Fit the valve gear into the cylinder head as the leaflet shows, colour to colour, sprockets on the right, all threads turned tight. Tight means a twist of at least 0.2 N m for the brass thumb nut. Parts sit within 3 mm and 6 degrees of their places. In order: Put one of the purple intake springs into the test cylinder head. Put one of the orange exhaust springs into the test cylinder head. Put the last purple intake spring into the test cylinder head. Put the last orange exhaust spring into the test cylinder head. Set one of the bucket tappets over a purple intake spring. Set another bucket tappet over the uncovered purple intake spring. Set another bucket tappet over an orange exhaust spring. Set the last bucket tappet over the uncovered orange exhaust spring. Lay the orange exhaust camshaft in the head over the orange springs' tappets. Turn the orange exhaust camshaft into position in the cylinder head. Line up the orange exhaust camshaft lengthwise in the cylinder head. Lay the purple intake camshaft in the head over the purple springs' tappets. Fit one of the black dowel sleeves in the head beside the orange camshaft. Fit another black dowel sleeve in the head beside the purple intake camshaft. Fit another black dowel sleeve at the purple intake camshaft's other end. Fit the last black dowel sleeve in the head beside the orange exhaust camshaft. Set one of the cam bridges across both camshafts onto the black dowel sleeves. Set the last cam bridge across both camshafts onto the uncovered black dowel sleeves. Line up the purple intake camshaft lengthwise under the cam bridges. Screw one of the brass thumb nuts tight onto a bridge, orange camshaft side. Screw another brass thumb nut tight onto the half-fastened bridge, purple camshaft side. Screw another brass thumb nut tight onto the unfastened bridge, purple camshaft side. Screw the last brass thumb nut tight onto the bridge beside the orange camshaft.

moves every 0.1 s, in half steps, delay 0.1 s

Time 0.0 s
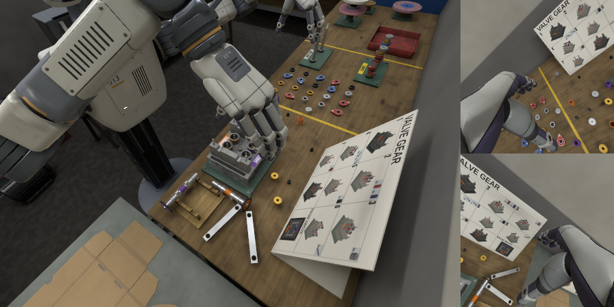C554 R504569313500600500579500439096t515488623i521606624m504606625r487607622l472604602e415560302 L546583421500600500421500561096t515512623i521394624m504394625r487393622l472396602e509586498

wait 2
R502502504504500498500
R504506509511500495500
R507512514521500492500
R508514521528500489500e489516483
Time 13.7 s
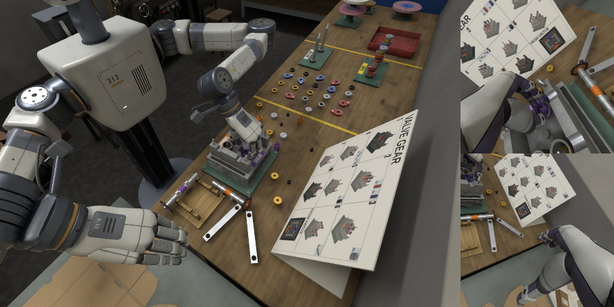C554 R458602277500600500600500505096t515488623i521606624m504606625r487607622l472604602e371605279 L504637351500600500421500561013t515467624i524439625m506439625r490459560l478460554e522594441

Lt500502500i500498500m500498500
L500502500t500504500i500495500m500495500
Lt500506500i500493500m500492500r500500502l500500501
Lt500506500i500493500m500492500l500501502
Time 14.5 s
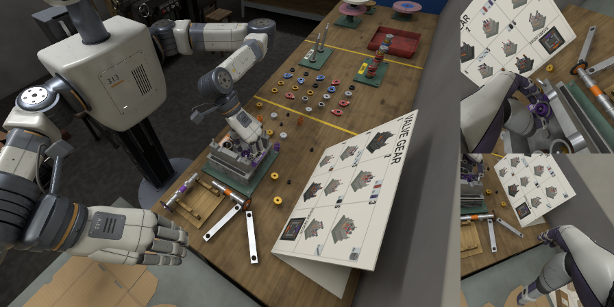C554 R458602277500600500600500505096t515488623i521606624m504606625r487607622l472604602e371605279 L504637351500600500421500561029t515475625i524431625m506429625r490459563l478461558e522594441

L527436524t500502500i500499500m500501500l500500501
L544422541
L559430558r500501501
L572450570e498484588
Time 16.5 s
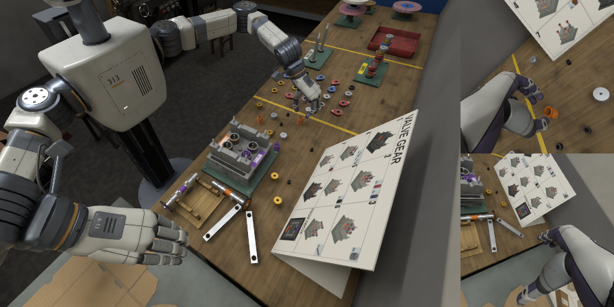C554 R458602277500600500600500505096t515488623i521606624m504606625r487607622l472604602e371605279 L561648404500600500421500561031t515476625i524430625m506430625r490460566l479461560e511600497

hold
L500518500
L500534500
L498542501
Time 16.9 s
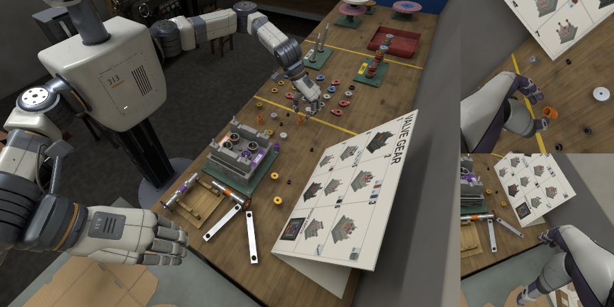C554 R458602277500600500600500505096t515488623i521606624m504606625r487607622l472604602e371605279 L561650404500600500421500561031t515476625i524430625m506430625r490460566l479461560e511600496

L500534500
L499522498
hold
L500500500
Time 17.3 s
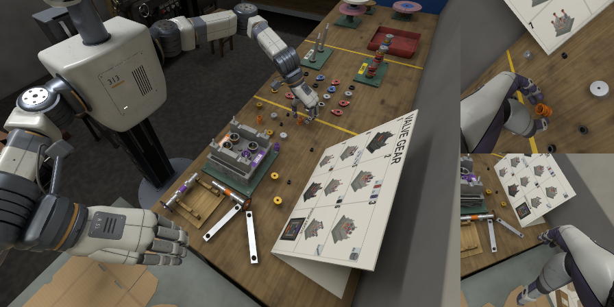C554 R458602277500600500600500505096t515488623i521606624m504606625r487607622l472604602e371605279 L561656404500600500421500561031t515476625i524430625m506430625r490460566l479461560e511602496

Lt500494500i500505500m500504500
hold
Lt500494500m500504500
Lt500495500i500505500m500504500
Lt500495500m500504500
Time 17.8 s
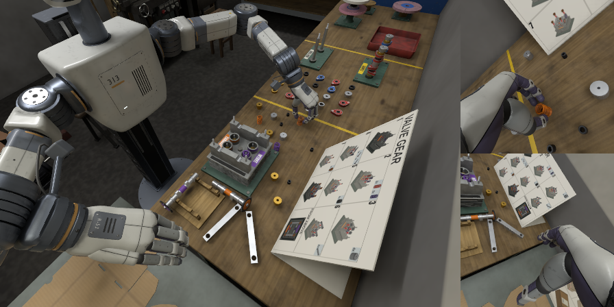C554 R458602277500600500600500505096t515488623i521606624m504606625r487607622l472604602e371605279 L561656404500600500421500561021t515471625i524435625m506434625r490460566l479461560e511602496

Lt500495500i500505500m500504500
Lt500500499m500505500
Lt500497499i499501500m500501500
Lt501492498i499502499m500501499r500500498l500499498
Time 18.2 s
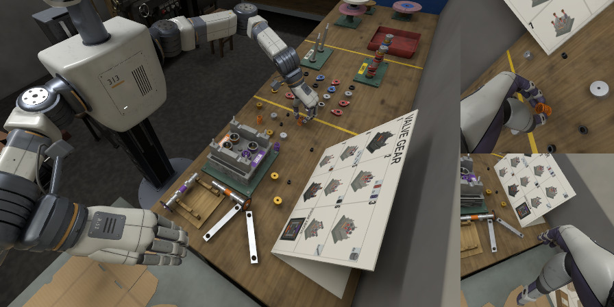C554 R458602277500600500600500505096t515488623i521606624m504606625r487607622l472604602e371605279 L561656404500600500421500561015t515468625i524439626m506438626r490460566l479461560e511602496

Lt501491498r500500497l501500497
L497496499m500502499l501500497
L488474493t500494499i499504499m500503499r500500497l501500498
L474446484r500500497l500500498
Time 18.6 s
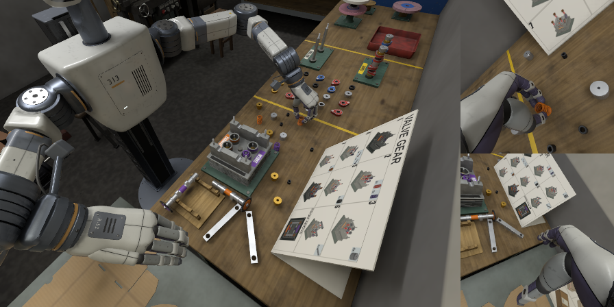C554 R458602277500600500600500505096t515488623i521606624m504606625r487607622l472604602e371605279 L561656404500600500421500561014t515466624i524438626m506437625r490460563l479461557e511602496

L455424471l500499498
L440414463e512474483
L431410458t501494498r499499499l500499499
L431410458
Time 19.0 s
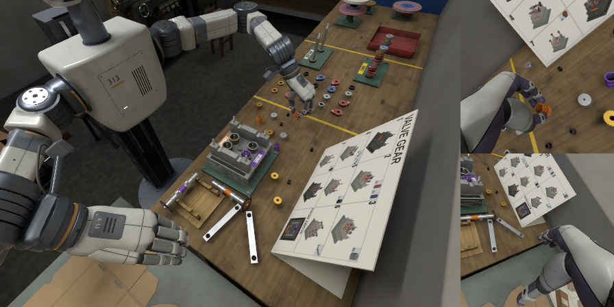C554 R458602277500600500600500505096t515488623i521606624m504606625r487607622l472604602e371605279 L554645400500600500421500561014t515467625i524438625m506437625r490460560l479460555e512599495

L427416455
L421426452
L411446445
L405464442e524474435
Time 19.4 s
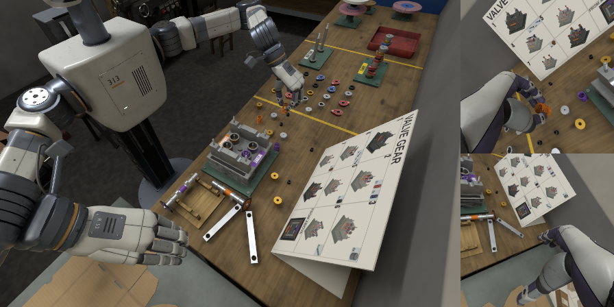C554 R458602277500600500600500505096t515488623i521606624m504606625r487607622l472604602e372605279 L537625390500600500421500561014t515467624i524438625m506437625r490459560l478459554e516594487

L400482437e523474420
L398494436e521478412
L396500437e519486402
L396502437e514484395
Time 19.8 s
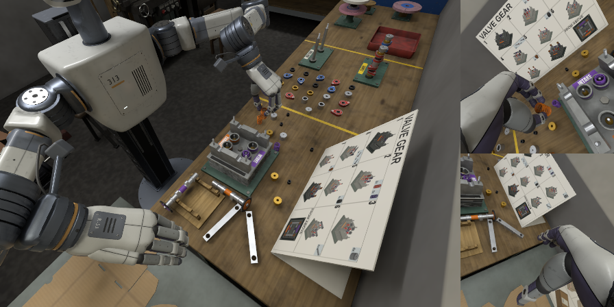C554 R458602277500600500600500505096t515488623i521606624m504606625r487607622l472604602e371605279 L517620378500600500421500561014t515467624i524438625m506437625r490459560l478459554e520589472

L399514438e507486392
L405528442e501494393
L424538455e498506414
L450540471e495512440
